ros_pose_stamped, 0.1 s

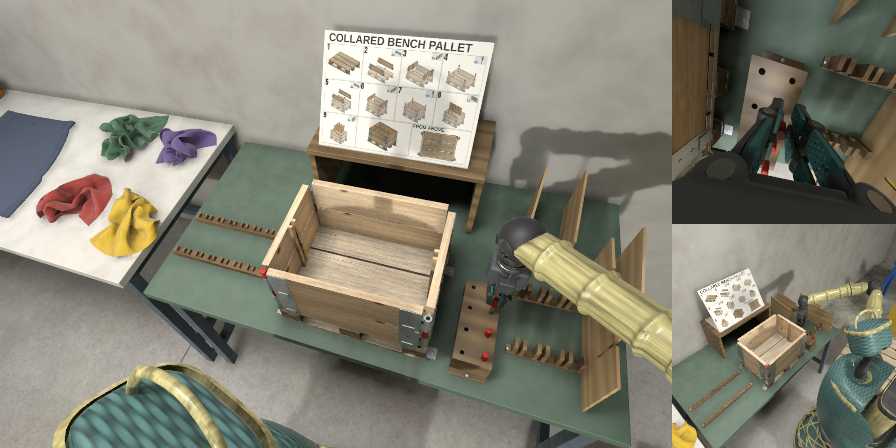R 665 -277 148, 0 1 -100, 9 -100 -1, 14. Base. Camera 136 -205 1062, 51 33 -79, 41 -90 -11
pose: {position: {x: 0.6648, y: -0.2766, z: 0.1485}, orientation: {x: -0.999, y: -0.043, z: -0.002, w: 0.003}}
gripper: {position: 0.0137}
base: {forward: 0.0000, left: 0.0000, turn_left: 0.000}

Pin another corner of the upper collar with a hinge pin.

pose: {position: {x: 0.6663, y: -0.2724, z: 0.2001}, orientation: {x: -0.999, y: -0.043, z: -0.001, w: 0.002}}
gripper: {position: 0.0095}
base: {forward: 0.0001, left: 0.0000, turn_left: 0.000}
